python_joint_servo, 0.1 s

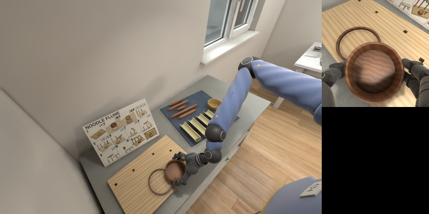R joints 80 34 -120 135 -28 -55 -157, 524 36 845, 44 44 -79, 71 -70 0, 116, tips 0 -71 177, 15 68 179, -15 67 178. Torso joints 761. Base. Camera 279 275 1678, 59 -41 -69, -62 -78 -7
arm.servo_j([1.394, 0.594, -2.087, 2.356, -0.494, -0.968, -2.745])
arm.gripper.move(0.116)
arm.move_thumb(0.000, -0.071, 0.177)
arm.move_index(0.015, 0.068, 0.179)
arm.move_middle(-0.015, 0.067, 0.178)
torso.move(0.761)
base.move(0.000, 0.000, 0.000)

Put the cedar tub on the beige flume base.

arm.servo_j([1.399, 0.592, -2.086, 2.359, -0.504, -0.967, -2.732])
arm.gripper.move(0.101)
arm.move_thumb(0.000, -0.054, 0.178)
arm.move_index(0.015, 0.056, 0.180)
arm.move_middle(-0.015, 0.049, 0.179)
